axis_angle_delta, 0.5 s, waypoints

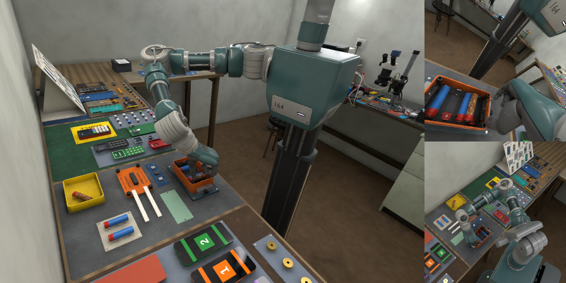R 329 -115 72, -1 -1 -100, -89 46 1, 28, tips 15 18 125, 16 76 125, 7 44 74, -10 40 66, -21 39 60. Base. Camera 792 325 591, -64 -57 -52, -70 71 8

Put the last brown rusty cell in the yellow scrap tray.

position: -0.4 -2.2 1.4; rotation: -0.14 0.02 -0.99 43.5; gripper: 3.1; thumb: 0.0 -0.3 0.0; index: 0.0 0.3 0.0; middle: 0.0 0.0 0.0; ring: 0.0 0.0 0.0; little: 0.0 0.0 0.0
base: 0.0 0.0 0.1
